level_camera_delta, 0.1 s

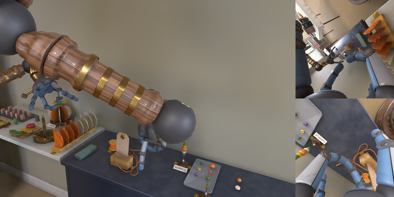R 43 623 982, 8 98 16, -90 0 44, 0, tips 0 -6 164, 115 0 177, 0 8 165, -115 0 177. L -450 481 1150, 63 62 -46, -62 77 19, 18, tips 0 19 163, 146 0 157, 0 -19 163, -146 0 158. Base. Camera 746, 1 35 94, 100 -3 0

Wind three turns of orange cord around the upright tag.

R538500450496500502500t500519482i501500500m500472474r499500501 L500500500500500500499t500500500i500500500m500500500r499500500 B500500500
